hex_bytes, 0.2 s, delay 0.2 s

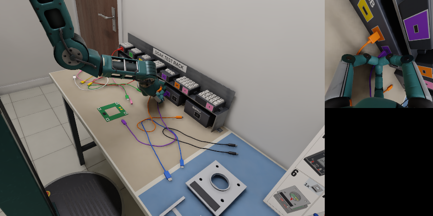R 48 522 793, 55 71 44, 82 -37 -44, 0, tips 0 -9 136, 5 3 135, -9 5 136. Base. Camera 554, 6 60 80, 100 -9 0

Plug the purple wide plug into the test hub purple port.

7E87FD7F2800800800FFF8008008007F38007F380D7F37F3800800800
